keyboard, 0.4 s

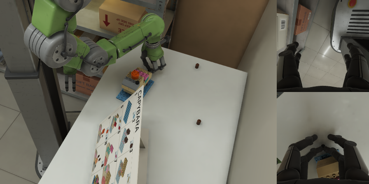R 124 984 908, 11 99 9, 63 0 -77, 26, tips 18 -21 146, 18 21 147, -18 8 142, -18 -7 142. L -289 1291 1083, -9 99 12, 8 13 -99, 126, tips 18 74 147, 18 -74 147, -18 -74 147, -18 74 147. Base. Camera 1815, 5 79 61, 100 -6 0

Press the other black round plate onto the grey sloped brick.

R> a6 r35 s6 e17
